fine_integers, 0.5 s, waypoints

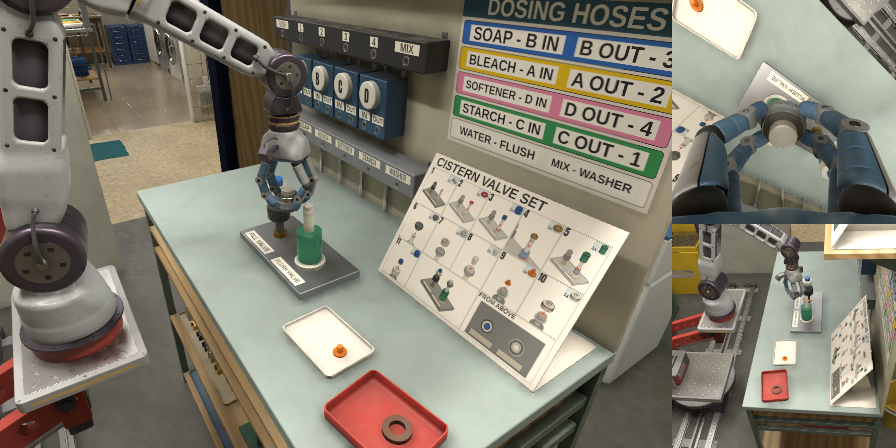R 724 -66 208, 0 0 -100, -60 80 0, 33, tips 19 -25 146, 18 24 146, -18 24 146, -18 -25 146. Camera 350 -830 621, 47 73 -49, 84 -54 0
72363,-6560,20760,9980,-29744,20,3331,1933,-2523,14605,1842,2408,14620,-1842,2392,14605,-1842,-2488,14600

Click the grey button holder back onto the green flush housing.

77706,-5620,20515,17782,-25800,63,1860,1861,-815,14048,1842,9,13726,-1842,47,13759,-1842,-154,13744
